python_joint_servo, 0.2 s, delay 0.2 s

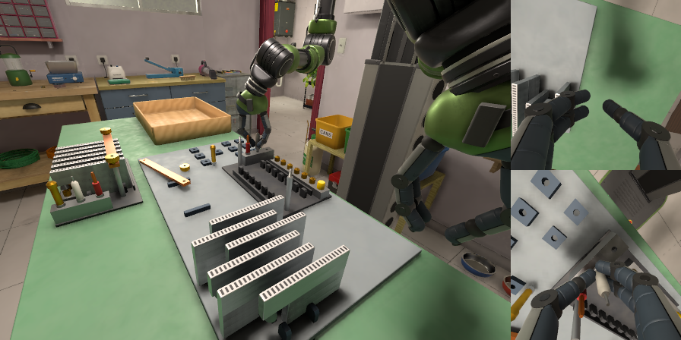R joints -26 -4 98 -30 -79 -111, 440 -86 82, -7 10 -99, -76 64 12, 0, tips 0 -7 145, 12 8 146, -12 11 146. L joints 16 14 91 -40 -97 -104, 523 418 178, 0 0 -100, -16 99 0, 16, tips 0 17 145, 12 -16 146, -12 -16 146. Torso joints 824. Base. Camera 804 479 348, -48 -74 -47, -85 53 2
right.servo_j([-0.458, -0.071, 1.705, -0.525, -1.374, -1.936])
right.gripper.move(0.000)
right.move_thumb(0.000, -0.007, 0.145)
right.move_index(0.012, 0.008, 0.146)
right.move_middle(-0.012, 0.011, 0.146)
left.servo_j([0.272, 0.250, 1.580, -0.704, -1.699, -1.819])
left.gripper.move(0.016)
left.move_thumb(0.000, 0.017, 0.145)
left.move_index(0.012, -0.016, 0.146)
left.move_middle(-0.012, -0.016, 0.146)
torso.move(0.824)
base.move(0.000, 0.000, 0.000)

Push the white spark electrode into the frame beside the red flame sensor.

right.servo_j([-0.456, -0.068, 1.682, -0.527, -1.357, -1.927])
right.move_thumb(0.000, -0.004, 0.144)
right.move_index(0.012, 0.005, 0.145)
right.move_middle(-0.012, 0.006, 0.144)
left.servo_j([0.271, 0.252, 1.576, -0.704, -1.699, -1.818])
left.move_thumb(0.000, 0.017, 0.146)
left.move_index(0.012, -0.016, 0.147)
left.move_middle(-0.012, -0.016, 0.147)
